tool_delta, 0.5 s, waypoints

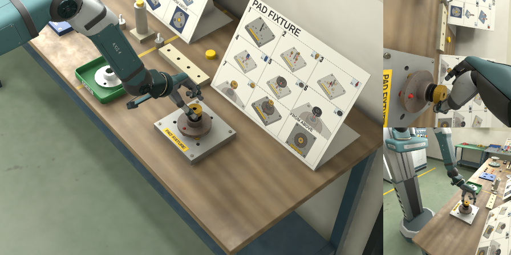R 5 1224 1148, 62 77 -16, 25 0 97, 44, tips 9 0 124, 15 76 126, 6 43 74. Camera 1320, -1 75 66, 100 1 0

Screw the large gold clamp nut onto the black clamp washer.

R520463481501499501480t507519500i500501500m500500499
